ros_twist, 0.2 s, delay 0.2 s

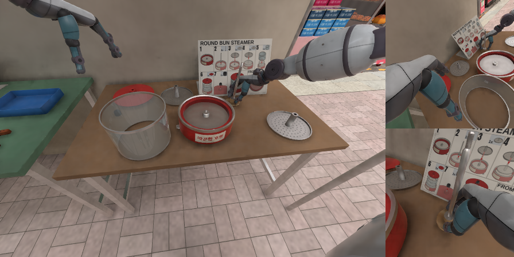R 790 -496 34, 5 38 -93, 99 -14 0, 37, tips 21 29 153, 33 87 155, 9 85 153. L 802 73 315, -13 -12 -98, -71 70 1, 119, tips 21 14 152, 30 -130 154, 6 -130 154. Base. Camera 251 -29 490, 64 -26 -72, -37 -93 0

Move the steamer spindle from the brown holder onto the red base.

right_twist: {linear: {x: 0.003, y: 0.006, z: -0.010}, angular: {x: 0.01, y: 0.02, z: 0.00}}
right_gripper: {position: 0.027}
right_thumb: {thumb_x: 0.000, thumb_y: 0.010, thumb_z: 0.000}
right_index: {index_x: 0.000, index_y: -0.014, index_z: 0.000}
right_middle: {middle_x: 0.000, middle_y: -0.010, middle_z: 0.000}
left_twist: {linear: {x: 0.000, y: 0.000, z: 0.000}, angular: {x: 0.00, y: 0.00, z: 0.00}}
left_gripper: {position: 0.119}
left_thumb: {thumb_x: 0.000, thumb_y: 0.000, thumb_z: 0.000}
left_index: {index_x: 0.000, index_y: 0.000, index_z: 0.000}
left_middle: {middle_x: 0.000, middle_y: 0.000, middle_z: 0.000}
cmd_vel: {linear: {x: 0.000, y: 0.000}, angular: {z: 0.00}}
